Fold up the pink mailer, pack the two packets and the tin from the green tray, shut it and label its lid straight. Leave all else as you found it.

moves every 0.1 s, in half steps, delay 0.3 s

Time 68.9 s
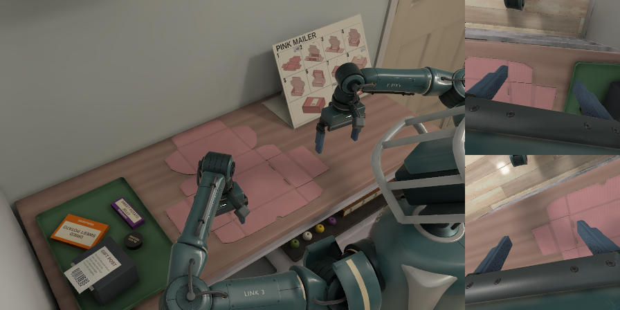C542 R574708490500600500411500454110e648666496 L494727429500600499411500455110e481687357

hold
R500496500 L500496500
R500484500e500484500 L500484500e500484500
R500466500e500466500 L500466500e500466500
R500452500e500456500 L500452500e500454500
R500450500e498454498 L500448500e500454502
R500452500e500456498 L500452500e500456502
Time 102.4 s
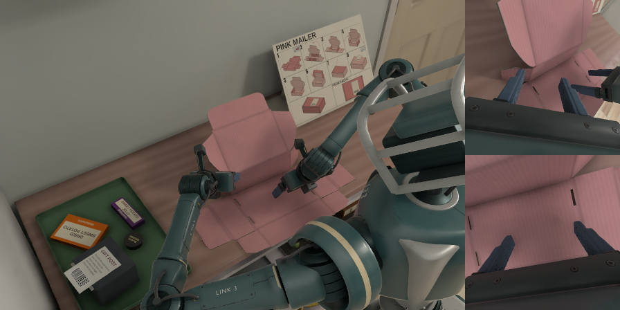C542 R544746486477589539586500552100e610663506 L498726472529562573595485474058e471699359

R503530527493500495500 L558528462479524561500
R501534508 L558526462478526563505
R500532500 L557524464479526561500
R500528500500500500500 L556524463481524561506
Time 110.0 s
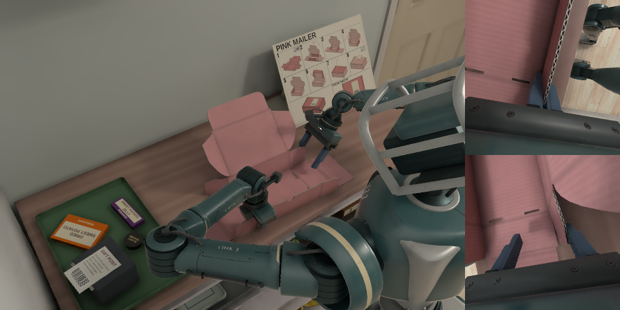C542 R560746514455585473448500586072e654680512 L521754453516598515553505415003e470687385

R449504444e445486510
R434502463
R436504484
R451502499
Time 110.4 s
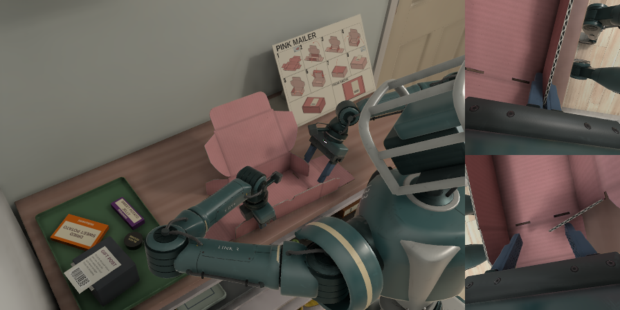C542 R561746498460589476448499586072e654676512 L521754453516598515552505415003e470687385

R488496510
R523492517
R556486527
R571482531500500500496
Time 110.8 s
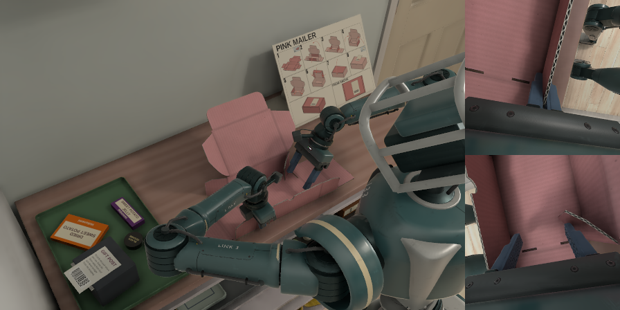C542 R549746493460589476448500586072e642676513 L521754453515598515553505415003e470686385

R572480528498502498500
R567478521496506497479
R559476513493516495500
R550476505487524492476
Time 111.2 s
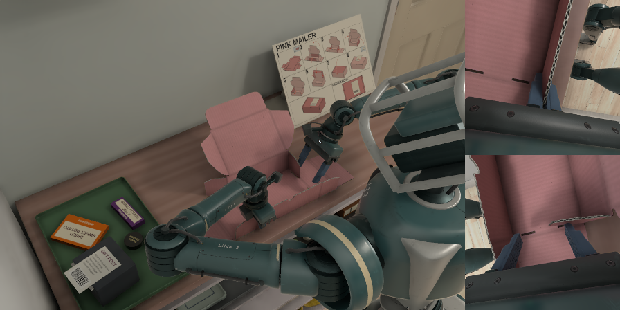C542 R559743498460588476448499586072e653675512 L521754453516598516553505415003e470686385

R543476496485528491500
R541480485487528492480
R541486463487528492500
R543494441485528491483
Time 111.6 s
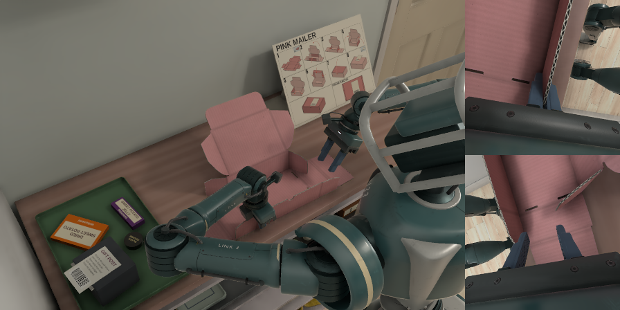C542 R573738501460589476458506591042e667674508 L521754453515598516553505415003e470686385

R545502423483530491500
R542508416483532491487e542504469
R525518421487526492500
R504530434491520494500
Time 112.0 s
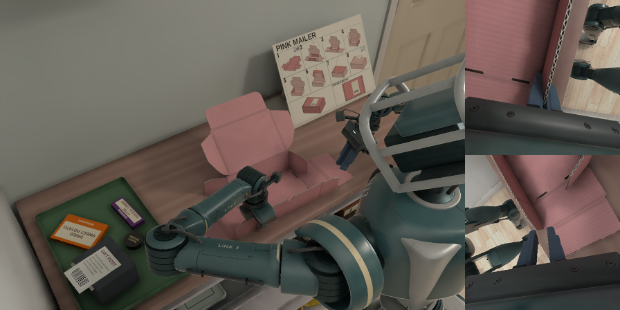C542 R583734494460588476479517596013e678674503 L521754453515598515553505415003e470686385

R481546450
R463554469496504497500
R457542504494506497500
R460522541492514497500
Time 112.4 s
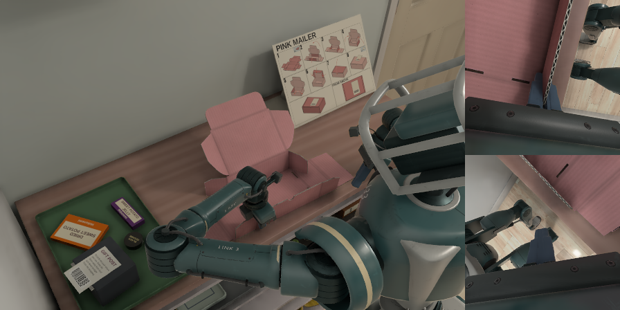C542 R589738477460588476499526597000e684675500 L521754453515598515553505415003e470687385

R465508567491520494500
R466502573489524492500e471492513
R453500567489526492500e456490518
R441502554487528494500e447492521
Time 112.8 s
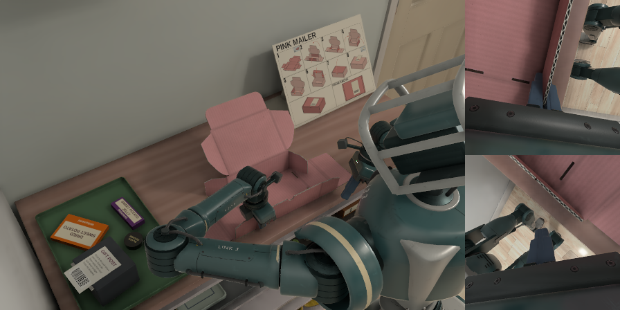C542 R581746477460588475506529595000e673676506 L521754453515598515553505415003e470687385

R429502532487528494500
R421502508487528492500 L497532493
R425502478487528492500
R439502458489530492500
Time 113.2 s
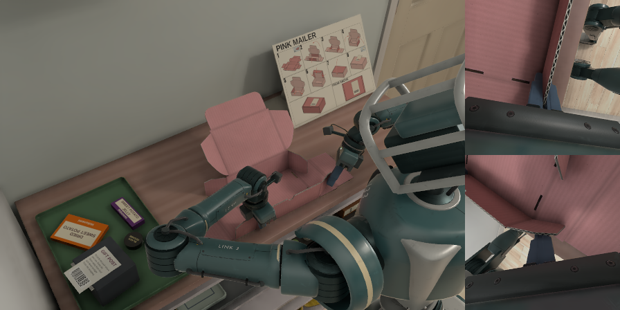C542 R572746490460588475525537590000e665675509 L521754453515598515553505416003e470687385

R458500452491524494500
R477500459491518496500
R502498488495514495500
R523494520497512493500
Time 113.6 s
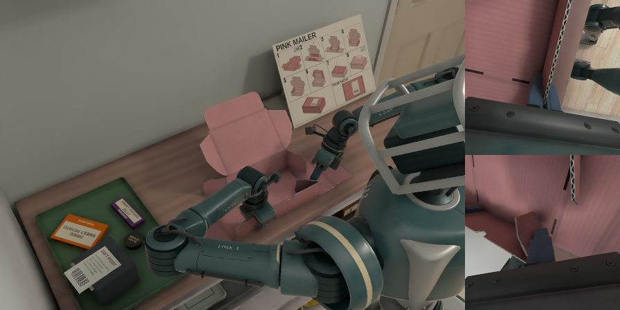C542 R557746486461589475546542578000e648673513 L521754453515598515554505416003e470687385

R543488544498514489500
R556484559499516486500e553484489
R563486566503518484500e555480486
R564490573511520486500e554484483
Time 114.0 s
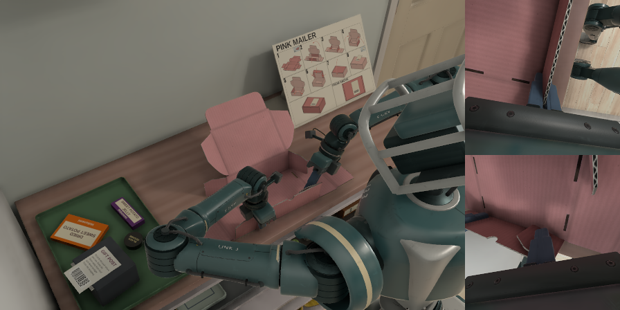C542 R557745483461589476556543571000e647672513 L521754453515598516553505415003e470687385

R566500583529522485500e550484483
R572508597548524484500e546482482
R571514599555526486500e544498484
R568516596557526486500e539518489
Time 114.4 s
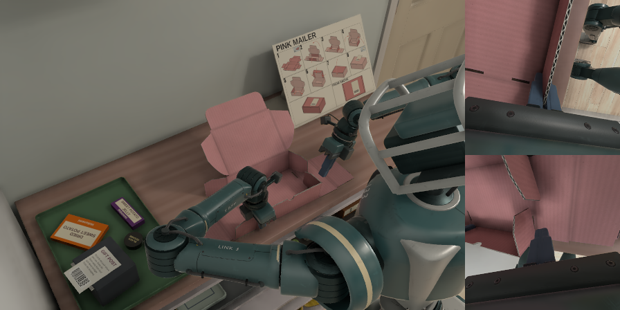C542 R570742497467593484569535563000e659669510 L521754453515598516553505415003e470687385

R550530572543518490500e521524496
R529542544525510495500e506530501
R512544523513506496500e501534504
R502536509
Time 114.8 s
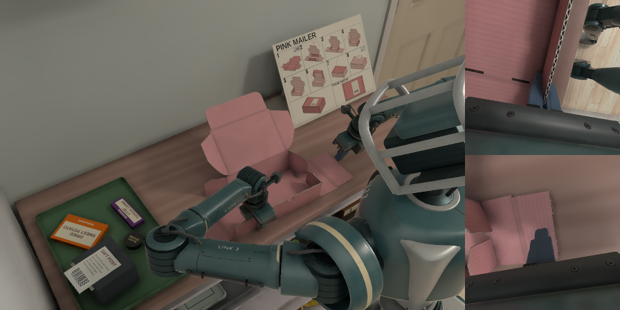C542 R586744518477594525583505556000e669669507 L521754453515598516553505415003e470687385

R498528502
R498524500
R498518500
hold
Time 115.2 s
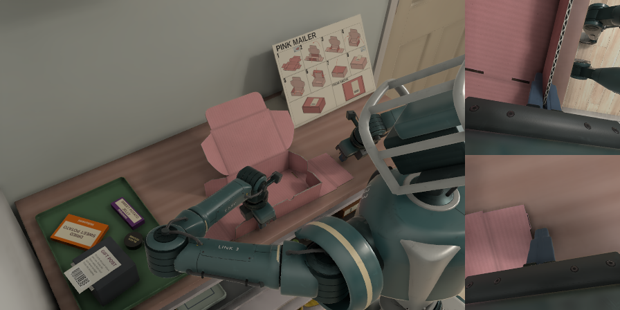C542 R590752524481591537586497552000e669674507 L521754453515598515553505415003e470687385

hold
R492518501
R486518499496498499500
R480516500
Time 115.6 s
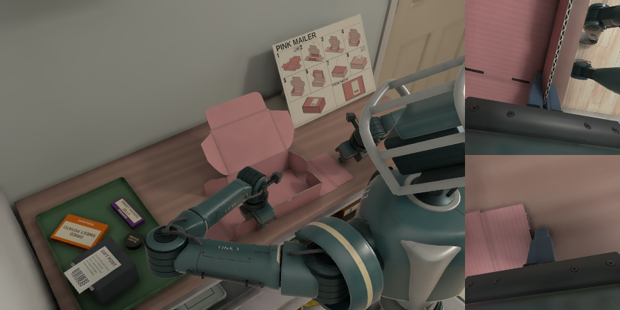C542 R590753524481590539586496552000e669675508 L521754453515598516553506415003e470687385

R476516500
R469516500
R467514500497496504500
R471510501
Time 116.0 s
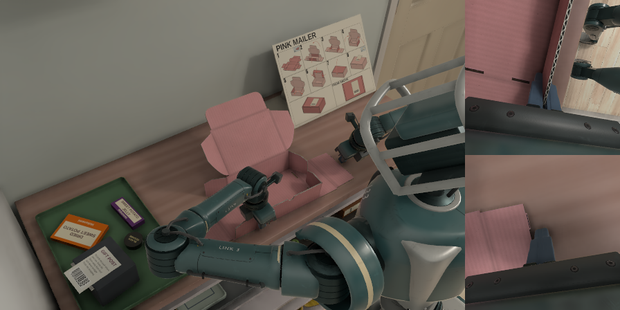C542 R590753524482591538586495551000e668675508 L521754453515598516553506415003e470687385

R477504504
R481494503499498508500
R482482499496498513500
R481470490488498520500
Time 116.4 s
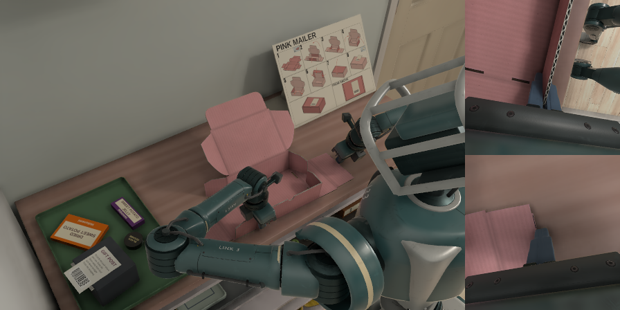C542 R587753523482591537585495552000e665675509 L521754453515598516553506415003e470687385

R478466488483498527500
R472466485480498531500
R469468482480498533500
R463474479482498531500e527500487
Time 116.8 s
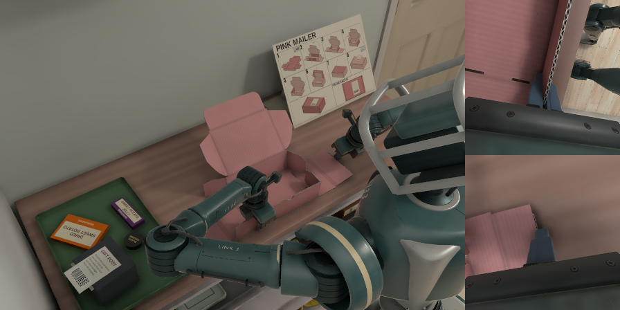C542 R585750524476591534585503552000e669675508 L521754453515598515554505416003e470687385

R460484476482498529500
R456502474485498524500
R456522474489498518500
R460542474490498512500
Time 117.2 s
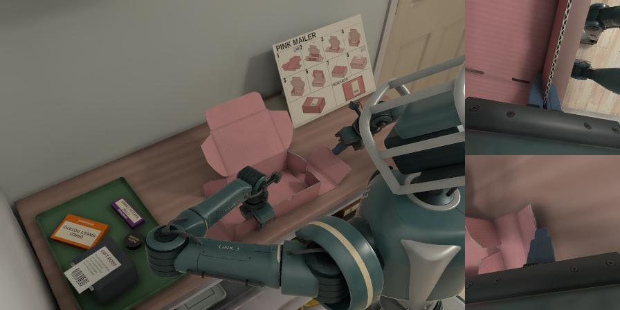C542 R582743521456587522582528550000e677675504 L521754453515598516554505416003e470687385

R470540486492500509500
R480548486493500507500
R482558489
R482518497
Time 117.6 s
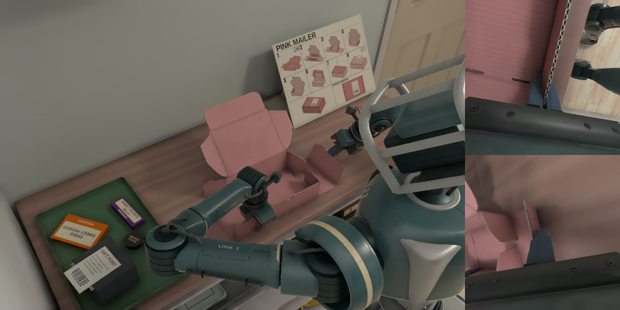C542 R574744517444582516576543548000e676677504 L521754453515598516554505416003e470687385

R485482493
R481464490e493480503
R478458488500498500513
R478458488503498496500
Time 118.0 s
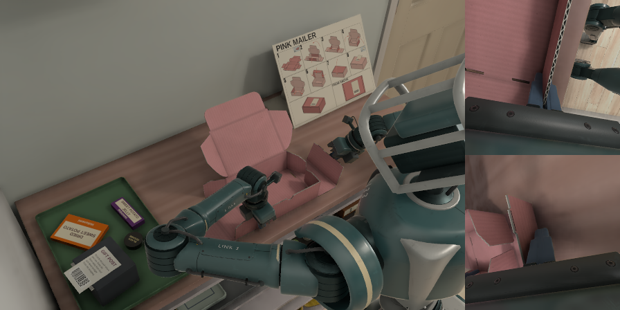C542 R572751515442581513575546547000e674680506 L521754453515598515554505416003e470687385

R476460487503498492525
R474464487506498491500
R472466487506500487519
R472470487509500485500
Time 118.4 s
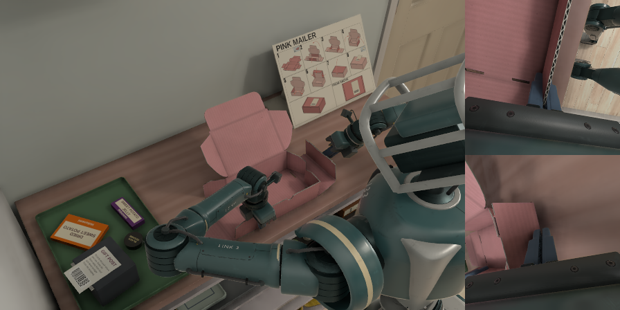C542 R570743514443581514576545547007e672676506 L521754453515598515554505416003e470686385

R468472484509500485509
R466478484509500485500e439466513
R462484483506500487508
R462494483506500487500
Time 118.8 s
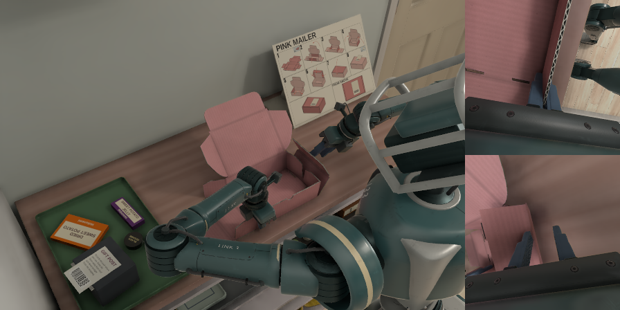C542 R565735510450585518579536550035e664672509 L521754453514598515554505416003e470686385

R463500481506500487500
R466508484508500487500
R472512487506500489500
R483512493
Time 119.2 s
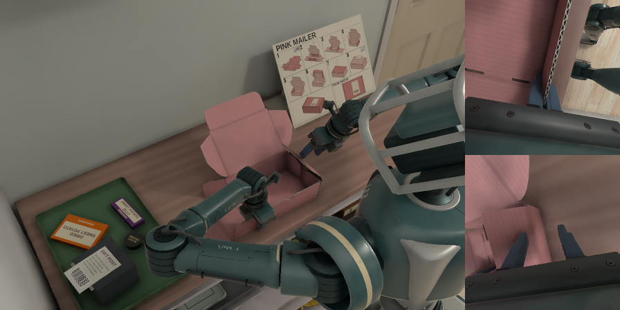C542 R558732506459588523582525551050e651666511 L521754453515598515554505416003e470687385

R492508497500498498500
hold
hold
hold
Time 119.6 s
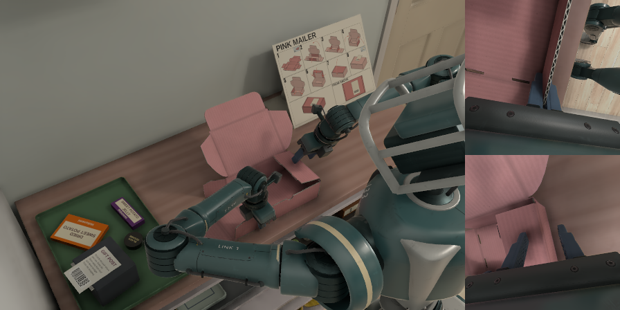C542 R553733503466590528584516552050e640664512 L521754453515598515554505416003e470687385

R498504502
R494508501501500496500
R490518500503498492500
R488526500506496489500
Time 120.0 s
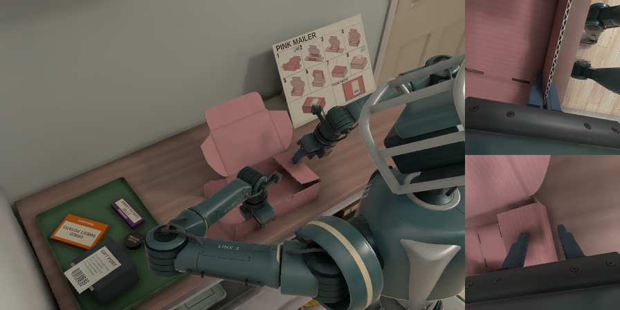C542 R553733503465590528584516553050e640664512 L521754453514598515554505416003e470687385

R487528502508496487500
R489532504510498490500e462500497
R493534505510500492500
R497532508507500493500
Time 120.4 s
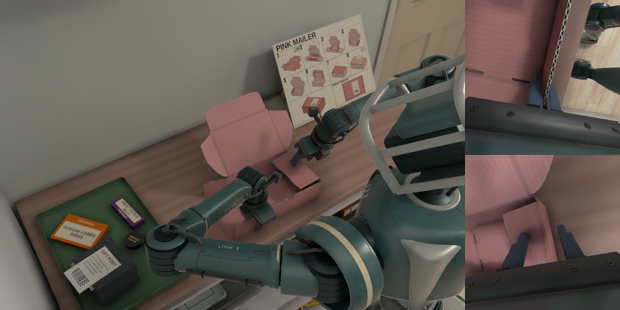C542 R552735502469590530583511554050e636665512 L521754453514598515554505416003e470687385

R496532509507500495500
R498532510507500497495
R499530508506500501500
R497524508506500501484
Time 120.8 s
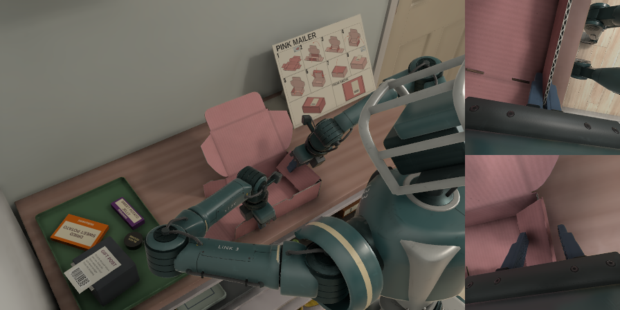C542 R550741503474590536583503556050e629665511 L521754453514598515554505416003e470687385

R498522510504500501500
R500518512502502498482
R502516513502502498500
hold
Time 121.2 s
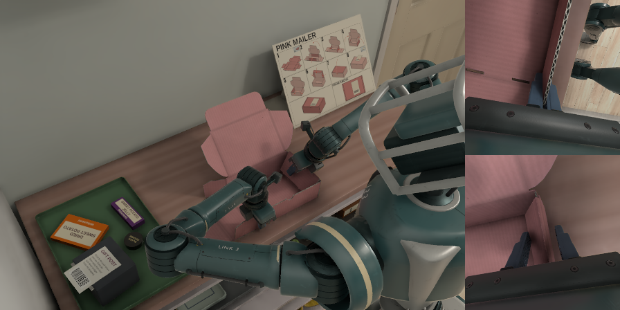C542 R549745503472588539583501556037e627668511 L521754453514598515554505416003e470687385

R500512512
hold
hold
hold
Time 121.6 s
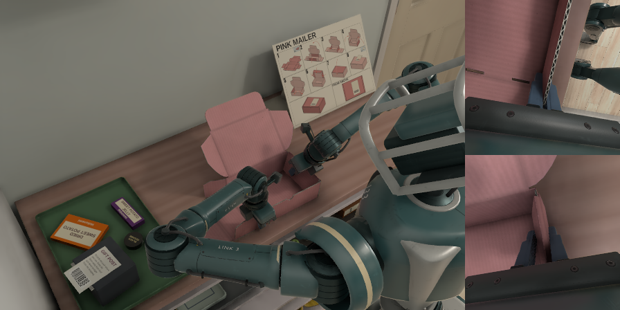C542 R549747504472587541583501556021e626669512 L521754453514598515554505416003e470687385

hold
hold
hold
hold
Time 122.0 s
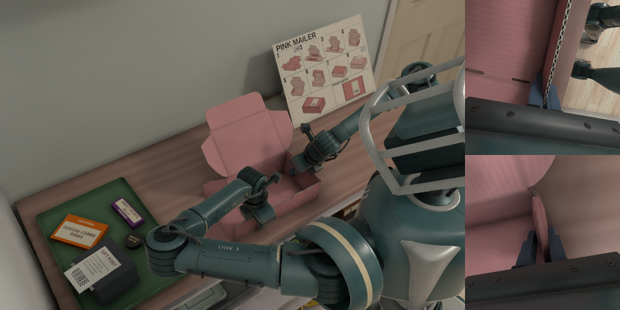C542 R549747504472587541583501556020e626669512 L521754453514598515554505416003e470687385

hold
hold
R503506507500502498497
R504506509
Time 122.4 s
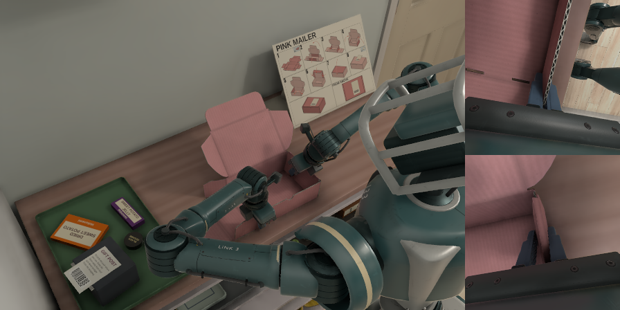C542 R549747504472587541583501556019e626670512 L521754453514598515554505416003e470687385

R504506509
R504506509500500500497
hold
R502504509500500498497
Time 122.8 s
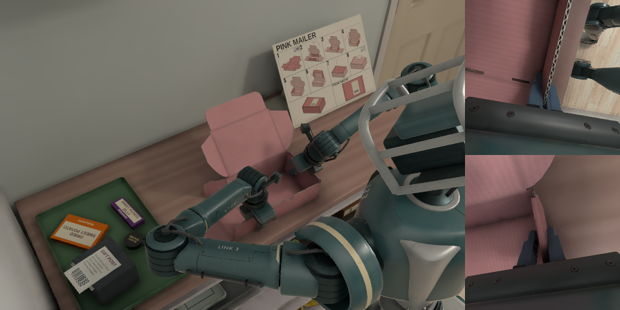C542 R549748505472587541583500555017e626670512 L521754453514598515554505416003e470687385

hold
R501504506502502498497
hold
hold
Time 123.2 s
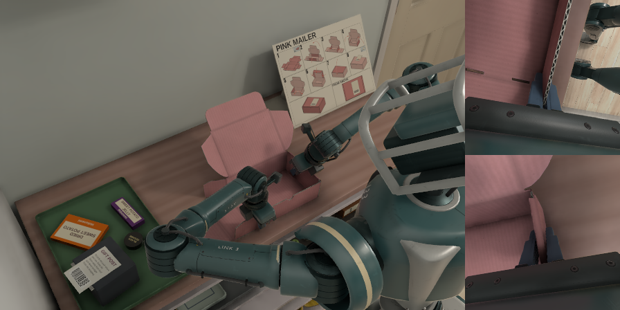C542 R550748505472587540583501556013e627670512 L521754453514598515554505416003e470687385

R501502506500500498500
R501502506500500498497
hold
R499502506
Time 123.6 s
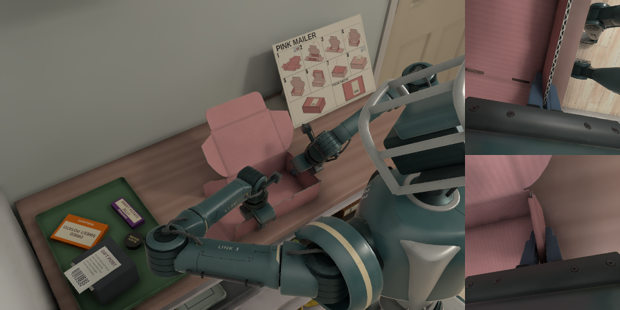C542 R550748505472587541583501555011e627670512 L521754453514598515554505416003e470687385

hold
hold
hold
hold
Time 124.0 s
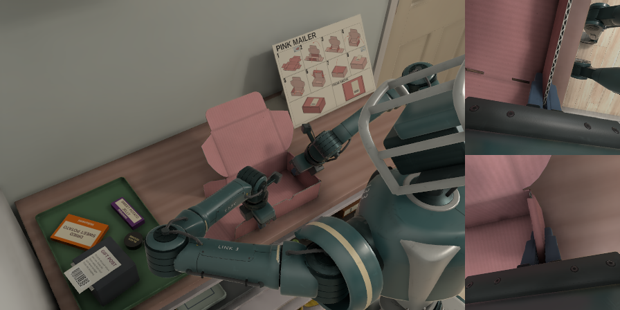C542 R550748505472587541583500555009e627670512 L521754453514598515554505416003e470687385

hold
R499508506
R499514506
R499522506
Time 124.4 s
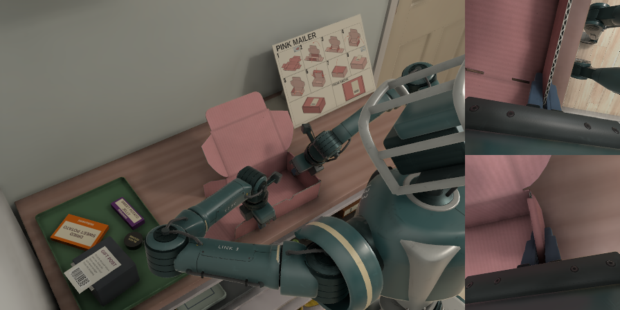C542 R550748505473587541583500555009e627670512 L521754453514598515554505416003e470687385

R499530506e496512501
R501536506e496514501
R501542504e496516501
R501548504
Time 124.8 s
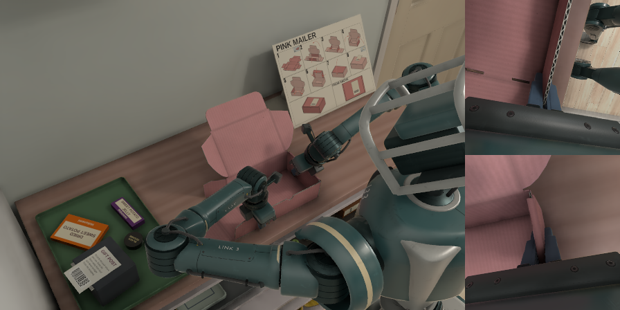C542 R550748505472586542583500555009e627670512 L521754453514598515554505416003e470687385

R501552504
R499550506
R499548506
hold
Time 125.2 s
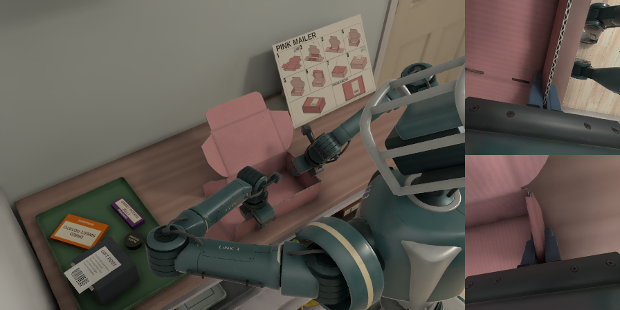C542 R550750505473587542583500555009e626670512 L521754453514598515554505416003e470687385

hold
hold
hold
hold
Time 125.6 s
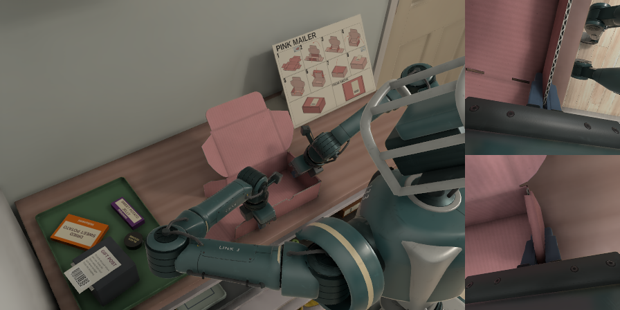C542 R550750505474588540584500555009e626671512 L521754453514598516554506416003e470687385

hold
hold
hold
hold
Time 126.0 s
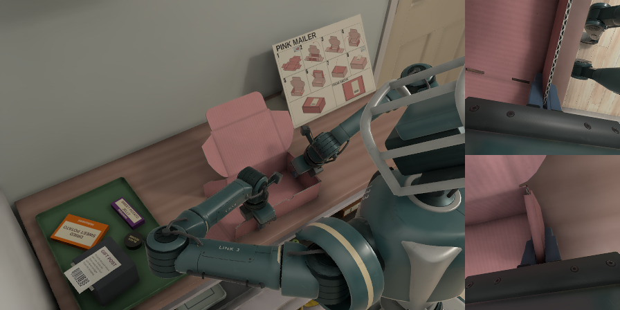C542 R550751505474588540584500555009e626671512 L521754453514598516554506416003e470687385

hold
hold
hold
hold
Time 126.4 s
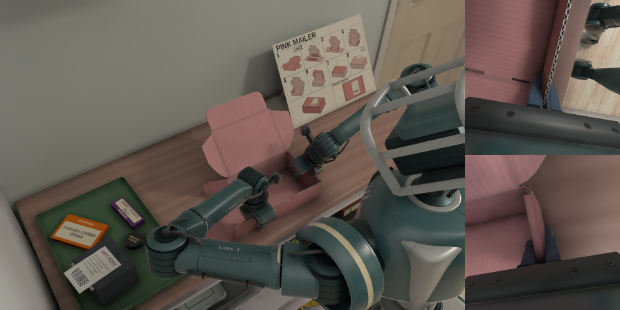C542 R550751505474588539584500555009e626671512 L521754453514598516554506416003e470687385

hold
hold
hold
hold
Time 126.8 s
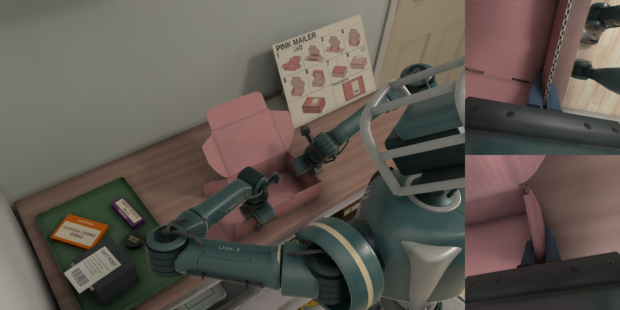C542 R550751505475588539584500555009e626671512 L521754453514598516554506416003e470687385

R500540510505498505497
R502540513
R506540513
R507540516
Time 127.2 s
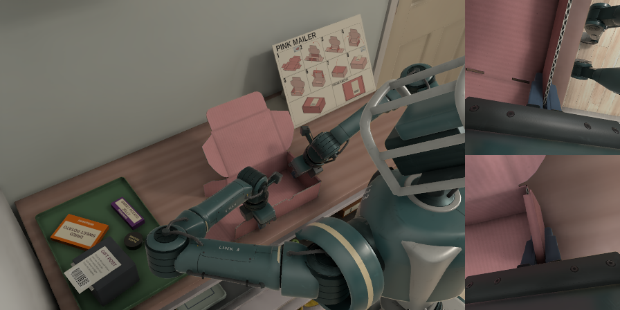C542 R550751505475589539584500555009e626671512 L521754453514598516554506416003e470687385

hold
hold
hold
R505544515
R506548513
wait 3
R504540513
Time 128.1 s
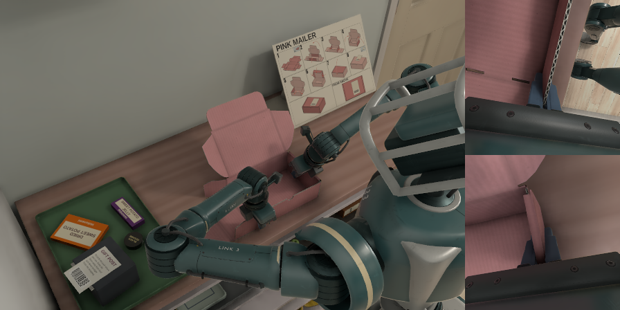C542 R550751505474589539584501555009e626671512 L521754453514598516554506416003e470687385

R502532513508498503509
R500522510
R498514510508498503514
R496504509
R496498509
R495500507
R497502508
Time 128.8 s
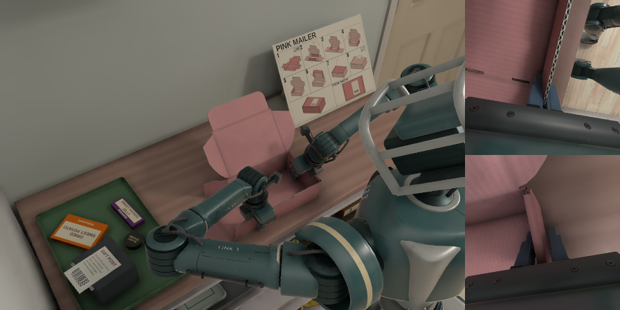C542 R551751505475589538584500555026e626671512 L521754453514598515554506416003e470687385

R497504506
hold
R497504504502500500510
R493502503
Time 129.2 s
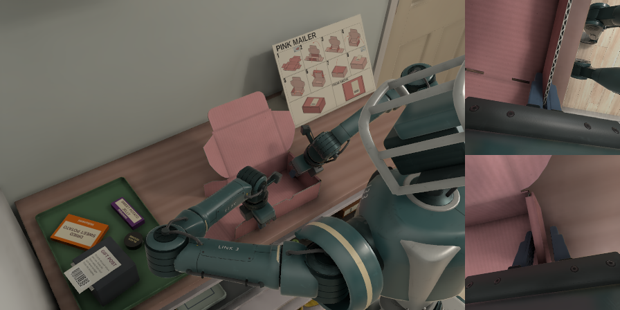C542 R550750505473587540583500555026e627671512 L521754453514598515554505416003e470687385

R490498500500500502519
R488494500
R490492498502500500500
hold
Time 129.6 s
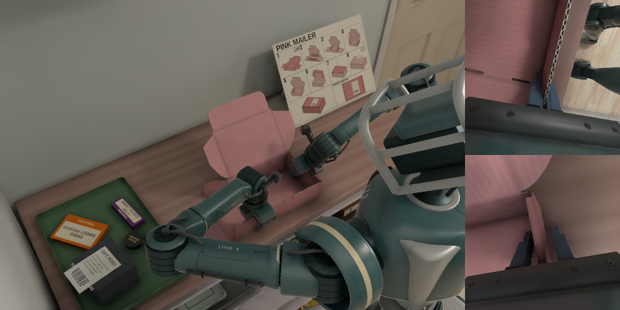C542 R550750505473587541583500555036e626671512 L521754453515598515554505416003e470687385

R496500499
hold
hold
hold
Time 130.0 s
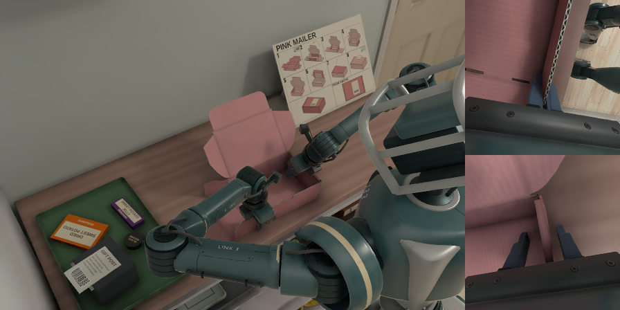C542 R549748504473587541583500555046e625670512 L521754453515598515553505416003e470687385

hold
R495504503
R495506503
Re498494500
hold
R496502501
hold
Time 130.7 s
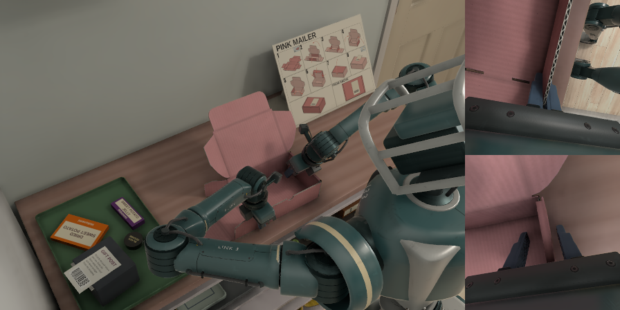C542 R548748505472587541583500555046e625670511 L521754453515598515553505415003e470687385

R500502502500500500495
R504504503
R505506505498502500495
R505508505
